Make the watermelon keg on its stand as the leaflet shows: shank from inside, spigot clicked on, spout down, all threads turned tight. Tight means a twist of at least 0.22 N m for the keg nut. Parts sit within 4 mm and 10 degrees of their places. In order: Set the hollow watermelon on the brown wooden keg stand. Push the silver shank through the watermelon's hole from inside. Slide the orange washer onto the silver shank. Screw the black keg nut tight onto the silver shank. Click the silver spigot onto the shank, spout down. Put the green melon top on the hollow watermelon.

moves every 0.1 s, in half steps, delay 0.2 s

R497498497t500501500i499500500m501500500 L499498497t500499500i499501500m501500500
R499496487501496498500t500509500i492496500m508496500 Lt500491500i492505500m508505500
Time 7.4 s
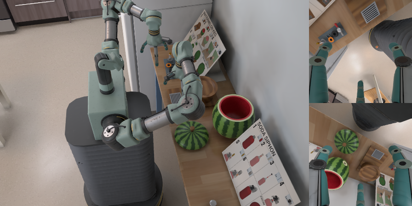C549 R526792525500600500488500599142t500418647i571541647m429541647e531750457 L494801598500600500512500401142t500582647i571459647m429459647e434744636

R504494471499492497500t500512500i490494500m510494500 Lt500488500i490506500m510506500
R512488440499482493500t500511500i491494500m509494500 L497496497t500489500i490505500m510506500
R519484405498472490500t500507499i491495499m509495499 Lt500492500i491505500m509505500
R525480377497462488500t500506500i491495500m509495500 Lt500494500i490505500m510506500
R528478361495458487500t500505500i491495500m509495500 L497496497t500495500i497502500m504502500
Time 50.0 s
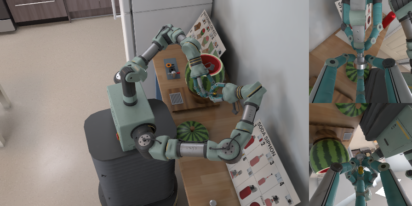C549 R564790510436559549427433485009t500488646i511506646m488507646e569783425 L556795516529567431467440427027t500520647i520489647m481489647e511780616

Rt499520489 Lt500490496i491505495m510506494
Rt499520488m525484480 Lt500483493i484509490m518510489
Rt499519488 Lt500483492i483508489m520511488
Rt499519488 Lt500485494i484508491
Rt499519489 Lt500485493i483508490m520512488
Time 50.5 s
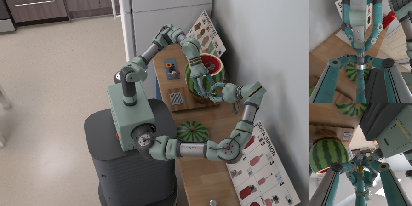C549 R564790510436559549427433485009t500489646i511506646m488507646e569783425 L557795516529567432467440427019t500517646i515492646m484491646e512780616

Rt499519489 Lt500483491i480509488m523514485
Rt499519489 L497498500500500497500t500486493i484507491m519512488
Rt499519489
Rt499519489 Lt500485492i481508489m521514486
Rt499515492i482491489m520487486 Lt500487493i484507491m519512488
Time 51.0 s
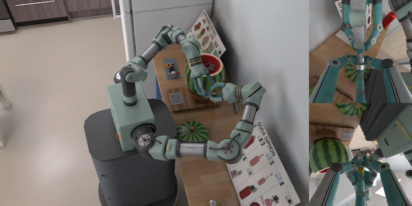C549 R564790510436559549427433485009t500489646i511506646m488507646e569783425 L557795516530566431467440427019t500516646i515492645m484491646e511780616

Rt500505498i494497497m507495496
Rt500499500i501500500m499500500
Rt500498500i502501500m498501500
Rt500497500i502501500m498501500
Rt500496499i503502499m497502499
Rt500490500i508504500m492505500
Rm493504500 Lt500487494i483506491m519513488
Ri506503501m496502501
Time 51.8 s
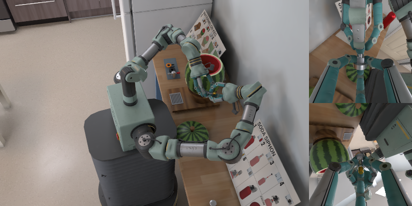C549 R564790510436559549427433485019t500483646i514508646m484510646e569783425 L557795516530566431467440427018t500516646i515492645m484491646e511781616

Rm499500500
Rt500499500
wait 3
R498496499
R510486490
R525472478
R535462471
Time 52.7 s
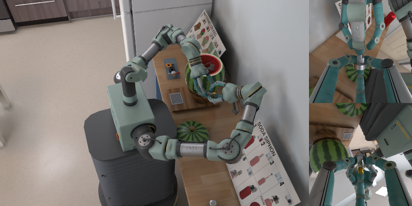C549 R564789509436559549427433485033t500475646i521512646m479512646e569783425 L557795516530566431467440427019t500516646i515492645m484491646e511781616

R539460469 Lt499487494i483505491m519514488
R530466475
R520476482
R509486491
hold
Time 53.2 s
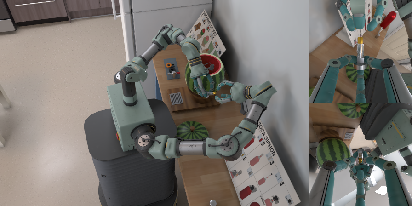C549 R572782504436559549427433485033t500475646i521512646m479512646e568778427 L557795516530566431467440427019t500516646i514491645m484491646e511781616

R498496499
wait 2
Lt499487494i484505492m520514487
hold
R496498502
hold
R496500502
hold
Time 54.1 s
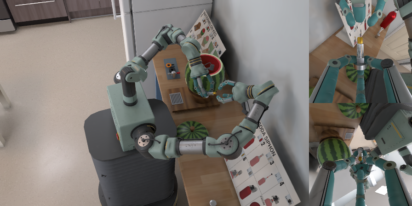C549 R573782503436559549427433485033t500475646i521512646m479512646e568777427 L557795516530566431467440427019t500516646i514491645m484491646e511781616

Lt499487494i485505492m521514486
hold
hold
R498498489496502495500 L498494506499490512500
R500500476492504487500 L500490514498480523500
R504504452482506473500 L501482530495460545500t499488494m522514486
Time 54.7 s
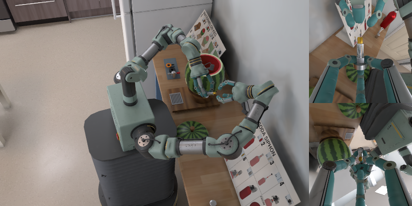C549 R573782503436559549427433485033t500475646i521512646m479512646e568777427 L557795516530567432468439427019t500516646i514491645m484491646e511780616

R507508431476508461500 L501476540495442563500t499488494
R510512416470512452500 L502470550495426577500t499488494i485505493m522514485
R510512409470512449500 L503470556497418581500t499486493i484505491m523515484
R512514406468514448500 L504468557498412579500t499484492i481507490m525516482
R514514407466514447500 L503470558502408577500t499482491i479508488m527517480
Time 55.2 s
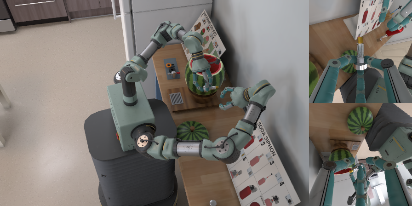C549 R576785489459582540411455501033t500475646i521512646m479512646e561770416 L557791525524577441530436429018t500516646i515491645m484491646e508772615

R514516407467514445500 L505470559504404574500t499482490i478509487m529518478
R513516409467514445500 L505470559506400572500t499482490m527517480
R511516408469514447500 L505472559508394569500t499482490
R513516409468514448500 L504474561510388566500t499482490
R513516412470512449500 L504480564511384561500t499482490
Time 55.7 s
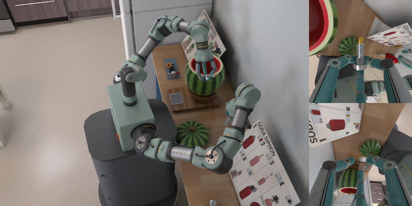C549 R580790468499598521402495517033t500475646i521512646m479512646e550765402 L559786538513589457594475476018t500515646i514491645m484491646e505760610

R511516418471512451500 L504486564514382556500t499483490
R509512435477510460500 L506492565515380552500t498483490e490460469
R505506455483508471500 L506496565516378548500t498483491e492464470
R502502477 L506500565516376543500t498483491
L505504567518376537500t498483491i479508488
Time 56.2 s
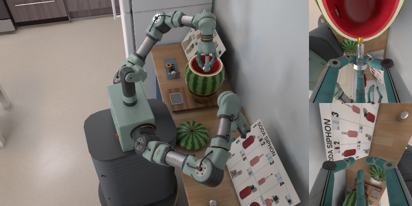C549 R584793450532595501408531523033t500475646i521512646m479512646e541765391 L560783552504596474579513560018t500515645i514491645m484491646e502751603

R498498499498500499500 L504506564520378534500t498483491
L504508561521380529500t498483491
L504508561523380526500t498483491
L502510560524382522500t498483491
L503518556523390519500t498483491
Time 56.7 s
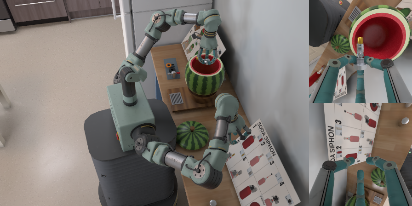C549 R584793449534594499409533523033t500475646i521512646m479512646e540766390 L562785567496599488496512599018t500515645i514491645m484491646e501747599

L502530550522404513500t498483491
R496496502 L500554534516434509500t498483491
L499576519509464504500t498483491
L497592508503486502500t498483491
L498598503t498483491
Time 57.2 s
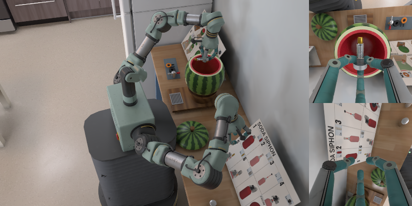C549 R584793449534594499409533523033t500475646i521512646m479512646e540766390 L562794576490600498437496578018t500515645i514491645m484491646e502749601

L496600502t498483491
L497598500t498483491m527518479
L496596499t498485493i482506491m525516482
L496590499t498487494i484505492m523515484
L496572499t498485493i481506490m525517482
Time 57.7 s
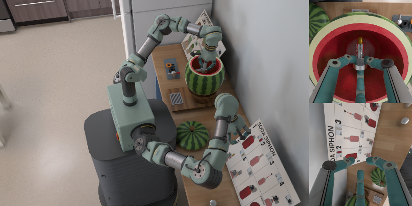C549 R584793449534594499409533523033t500475646i521512646m479512646e540765390 L563814577490599498436495577018t500515645i514491645m484491646e505758608

L497548500t498483491i479507488m529519478
L497524500t498483491m528518478
Lt498483491m527517479
Lt498483491
Lt498483491
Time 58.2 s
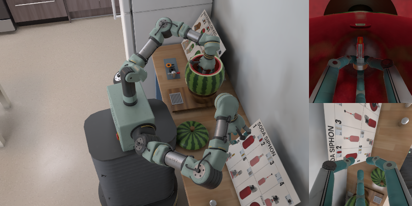C549 R584793449534594499409533523033t500475646i521512646m479512646e540765390 L562827576490599498436495577018t500516646i514491645m484491646e507767613

Lt498483491
Lt498484492i481506490m526517481
L493498500t498487494i484504493m523515484
L487498501t498488495i486503494m521514486
L477496498501500498500t499489495i487502494m519514487
L470496498t499490495i488501495m518513488
L466496496t499491495i489501495
L469498495499500502500t499491496i489501496m517512489
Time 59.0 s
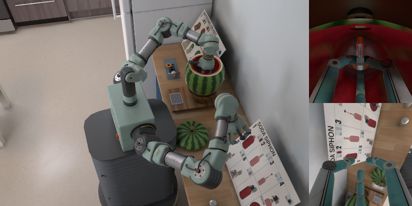C549 R584793449534594499409533523033t500475646i521512646m479512646e540765390 L560827576490600498436495577019t500516646i515491646m484491646e505767614

L473500496498500506500t499492496i490500496
L478502497499500509500t499492496
L481502499498500513500t499492496
L482502497497500515500t499492497m516511490
L484502499496500519500t499492497
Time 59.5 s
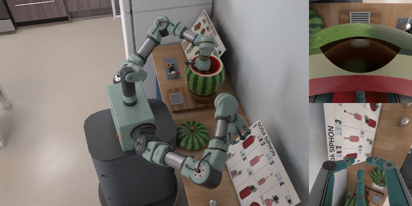C549 R584793449534594499409533523033t500475646i521512646m479512646e540765390 L555827575487599498436494577019t500516646i515491646m483491646e503767616

L485502497496500524500t499492497
L485500497496500527500t499492496i491500496
L487498498496500527500t499492496
L490496498495500521500
L491496499497500515500
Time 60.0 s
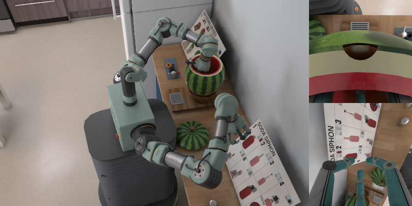C549 R584793449534594499409533523033t500475646i521512646m479512646e540765390 L551828575472596495438485577019t500516646i515490646m483491646e507767613

hold
L493496500499500504500
L496496499
hold
hold
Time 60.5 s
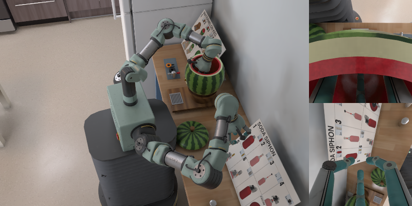C549 R584793449534594499409533523033t500475646i521512646m479512646e540765390 L550828575464593494439482577020t500516646i515490646m483491645e509767611

Lt499494497i493501497m512508494
Lt500498499i498500499m504503498
Lt500501500i501499500m499500500
Lt500502500i502499500m499499500
Lt500503500i503498500m498499500
L499498502t500504500i503498500m498498500
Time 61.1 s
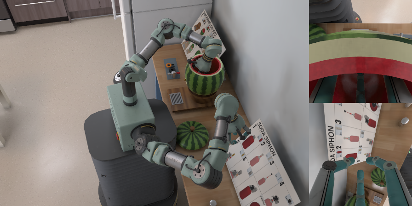C549 R584793449534594499409533523033t500475646i521512646m479512646e540765390 L550828574463593494439481577024t500518647i516490646m481490646e509767611

Lm498499500
Lt500504500
Lm500499500
Li501500500m501500500
hold
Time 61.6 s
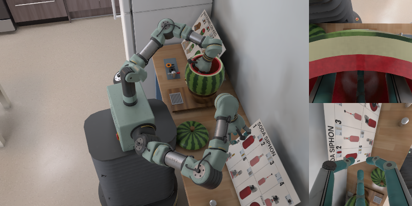C549 R584793449534594499409533523033t500475646i521512646m479512646e540765390 L550828575463593494439481577031t500523647i519488646m478488646e509767611

L499494502
L500490500
L502480501
L504472501
L515472503499498502500
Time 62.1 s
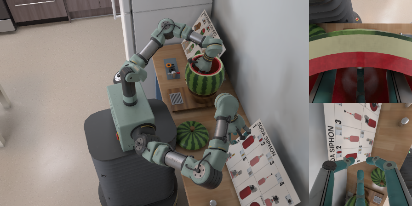C549 R584793449534594499409533523033t500475646i521512646m479512646e540765390 L551827575463593494440481577032t500524647i520488646m479488646e509767610

L525478506
L536488508499500504500
L539496508499500504500i501500500
L528498505
hold
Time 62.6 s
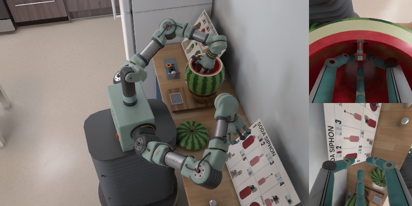C549 R584793449534594499409533523033t500475646i521512646m479512646e540765390 L556823576461592493439480577032t500524647i520488646m479488646e512765606

Lm499500500
hold
L496498502500500500500
hold
hold
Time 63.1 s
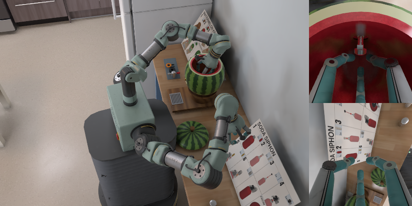C549 R584793449534594499409533523033t500475646i521512646m479512646e540765390 L559823576460592493439480577033t500524647i521488646m479488646e515765603

L497500500t500496500i497501500m503501500
L496502499t500488500i490505500m510505500
L494506501t500488500i490505500
L494508501t500495500i492505500m509505500
L496510502t500497500m504503500
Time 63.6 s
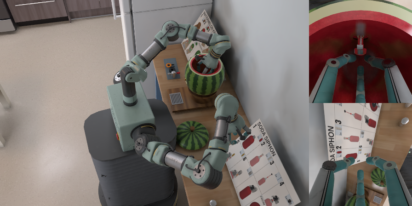C549 R584793449534594499409533523033t500475646i521512646m479512646e540765390 L558824576460591493440480577016t500514647i514491647m485492647e515765603

L497510500t500497499i498501499m502501499
L497512500t500493497i494504496m506503496
L496512499t500498499i497502499m503502499
L493510500500500503500t500497498i494504497m506504497
L490506500499500504500t500494497i491505495m510506495
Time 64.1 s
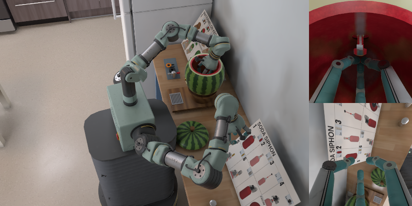C549 R584793449534594499409533523033t500475646i521512646m479512646e540765390 L558826576460591493440480577002t500508645i507496644m492495645e515767604

L484502499499500509500t500493496i490505494m510506494
L478498497496500512500t500499500i498501499m502501499
L473496496497500515500t500503502i503498502m497497502
L470496494497500515500t500504503m497498502
L471496497499500512500t500504503i503499502
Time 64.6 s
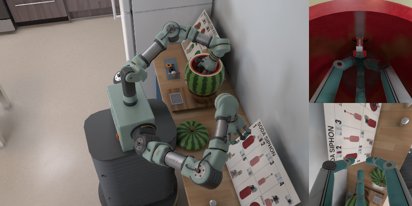C549 R584793449534594499408533523033t500475646i521512646m479512646e540765390 L556827576454589492441477577000t500508645i507496645m493496645e516767604

L475496497499500509500t500503502
L481496499498500506500t500502501
L487498498t500501500
Lt500500499
Lt500499499
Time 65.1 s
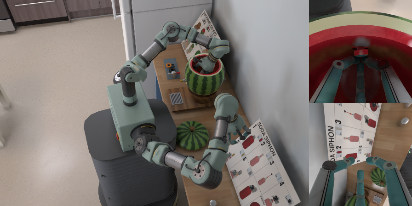C549 R584793449534594499409533523033t500475646i521512646m479512646e540765390 L551827575449585491443474578006t500512648i509495646m491495646e515767604

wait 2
L494498501
L493498500
L488498499
L484498499
hold
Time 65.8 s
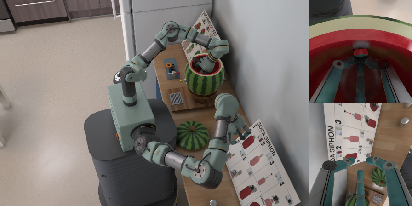C549 R584793449534594499409533523033t500475646i521512646m479512646e540765390 L550827574448585491443474578006t500511647i509495646m491495646e515767605

L493496500
L510490502502500490500
L527480507504500476500t500505500i504498500m496498500
L545466509507500459500t500513500i511493500m488493500
L552448512509500448500t500519500i517490500m483490500
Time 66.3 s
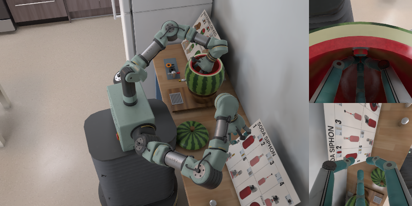C549 R584793449534594499409533523033t500475646i521512646m479512646e540765390 L550826574451587491442475578006t500511646i509495646m491495646e514767606

L546414510510500444500
L533382506511500446500
L517360504508500454500
L504360501505500465500
L499386502504500476500
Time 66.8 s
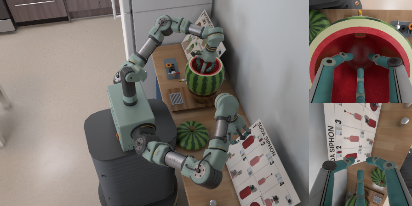C549 R584793449534594499409533523033t500475646i521512646m479512646e540765390 L561807577489599498436494576045t500531646i526485647m474485646e504756607

L498420499502500487500
L497458500502500494500
R499498502 L499480502
hold
hold
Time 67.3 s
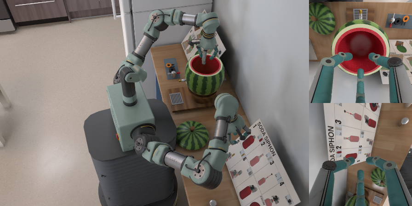C549 R584793449534594499409533523033t500475646i521512646m479512646e540766390 L562791577500600500435500576046t500531646i527484647m473484646e499748604

hold
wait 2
B499500503
B498501513
B496501527
B494502541
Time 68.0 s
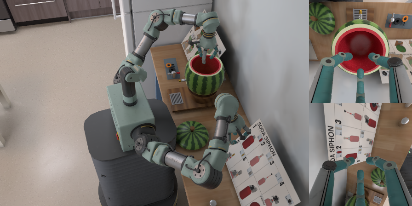C549 R584793450534594499408533522033t500475646i521512646m479512646e541766391 L562791577500600500435500576046t500531646i527484647m473484646e497748604

B492503553
B490504563
B489503571
B488503575
L497498497 B488504576
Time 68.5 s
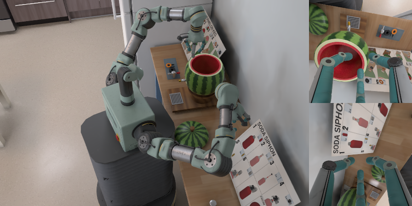C549 R587793470534594504406533508033t500475646i521512646m479512646e552765404 L545791592500600500424500565046t500531646i527484647m473484646e477748609

B489504574
B490503570
B491503563
B492503552
B494502540
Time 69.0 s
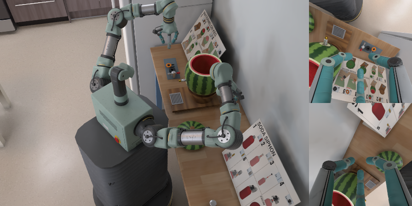C549 R582793508531594514408533480033t500475646i521512646m479512646e570765438 L507791613500600500408500540046t500531646i527484647m473484646e435748608

B496501526
B498501512
hold
hold
hold
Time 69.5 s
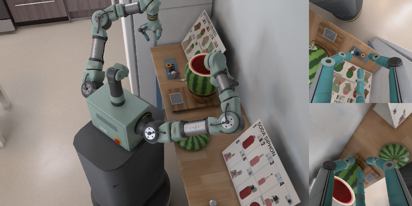C549 R578793521529594517410533471033t500475646i521512646m479512646e572765447 L491791617500600500405500530046t500531646i527484647m473484646e424748606

hold
hold
L503510507500506500500
L516528517500514500500
L535560537500528500500
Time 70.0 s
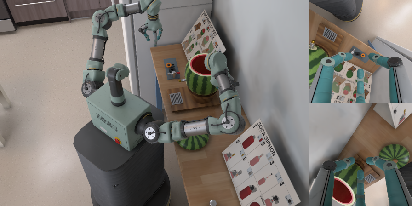C549 R578793520529594517410533471033t500475646i521512646m479512646e572765447 L492791617500600500405500530046t500531646i527484647m473484646e424748606

L551586554500540500500
L562606569500550500500
L569616575499556498500
L570622579501558497500
L570624577501558497500
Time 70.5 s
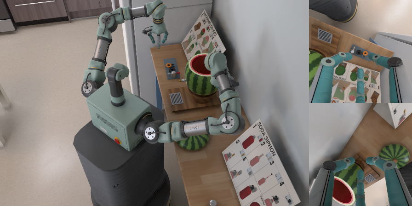C549 R578793521529594517410533471033t500475646i521512646m479512646e572766447 L502807627499600500416500554046t500531646i527484647m473484646e435759611

L566624574502554499500
L559622566502548499500
L542618547502534499500
L523610529502520499500
L507586512
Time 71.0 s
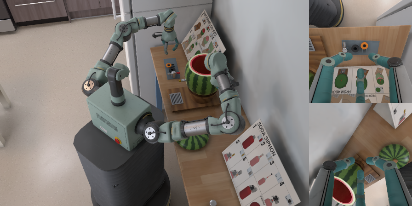C549 R578793521529594517410533471033t500475646i521512646m479512646e572765447 L517834643500600500444500583046t500531646i527484647m473484646e454779613

L500560504
L496530500
L497512499499500498500
hold
hold
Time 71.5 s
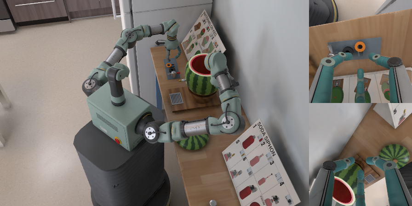C549 R578793520529594517410533471033t500475646i521512646m479512646e572765447 L519849646500600500448500586046t500531646i527484647m473484646e455787615

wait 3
L495496498
L493496499
hold
L495498498
hold
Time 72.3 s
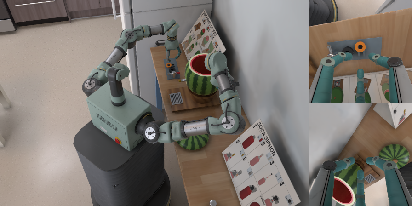C549 R578793520529594517410533471033t500475646i521512646m479512646e572766447 L519849646500600500448500586046t500531646i527484647m473484646e454787615

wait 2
L493506499500498500500
L488516498500494500500
L482536499500486500500
L478550499500482500500
L477558497500480500500
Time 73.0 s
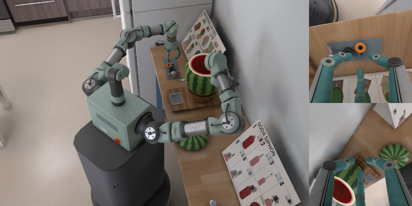C549 R578793520529594517410533471033t500475646i521512646m479512646e572765447 L518851646500600500447500585046t500531646i527484647m473484646e453788617

L481554497502484499500
L488544497
L492536497500496500500
L496524500
L497516499
